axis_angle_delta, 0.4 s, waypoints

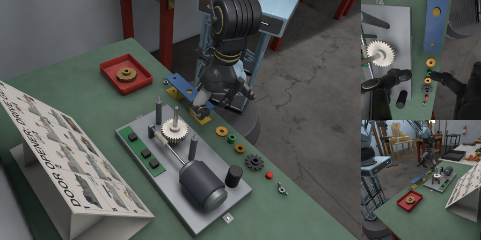R 628 156 117, 0 0 -100, -91 42 0, 40, tips 0 -33 158, 30 123 158, 0 31 160, -30 123 159. Camera 1167 286 676, -61 -26 -75, -46 89 7

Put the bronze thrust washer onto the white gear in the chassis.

position: -3.3 3.5 -8.5; rotation: 0.78 0.13 0.62 0.6; gripper: 4.1; thumb: 0.0 0.0 0.0; index: 0.0 0.2 -0.2; middle: 0.0 0.0 0.0; ring: 0.0 0.3 -0.3
